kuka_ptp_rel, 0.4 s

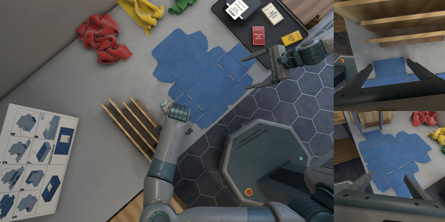R joints 81 33 -96 123 59 -51 32, 539 34 840, 25 56 -79, 91 -41 0, 110. L joints 101 62 -120 111 87 -69 150, 531 392 781, 0 0 -100, 98 21 0, 128. Torso joints 625. Base. Camera 492 464 1858, 9 -6 -99, -52 -85 0

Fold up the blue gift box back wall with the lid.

R: PTP_REL {A1 -0.90, A2 -0.12, A3 -0.28, A4 -0.48, A5 -0.92, A6 0.37, A7 -0.14}
L: PTP_REL {A1 -0.17, A2 -6.97, A3 2.74, A4 -11.25, A5 6.97, A6 -2.43, A7 -2.73}
L: GRIP(101.6)
SET_torso({t1 -1.1})
